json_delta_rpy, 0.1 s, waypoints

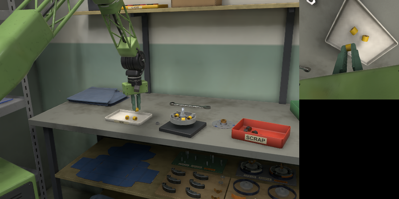R 892 150 40, 0 -1 -100, -86 50 0, 13. Base. Camera -145 -722 511, 76 58 -30, 60 -80 -4

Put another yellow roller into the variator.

{"arm": {"position": {"x": 5.0, "y": -46.6, "z": 28.4}, "rotation": {"roll": 0.2, "pitch": 0.2, "yaw": -5.5}, "grip": 0.00}, "base": {"forward": -0.1, "left": 0.1, "turn_left": 0.0}}
